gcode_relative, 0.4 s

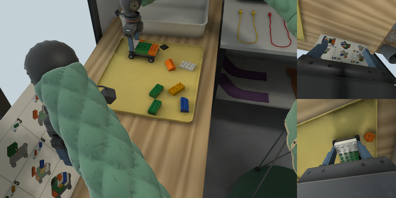R 827 -372 61, -1 0 -100, -12 -99 0, 62. L 774 321 288, 0 0 -100, 0 100 0, 110. Camera 539 631 780, 15 -67 -73, -98 -20 -3

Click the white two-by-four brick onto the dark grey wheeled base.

T1 G91 G1 X0.3 Y2.5 Z-4.4 A0.2 B-0.2 C0.0 S50.3
T2 G91 G1 X-0.2 Y-0.4 Z0.2
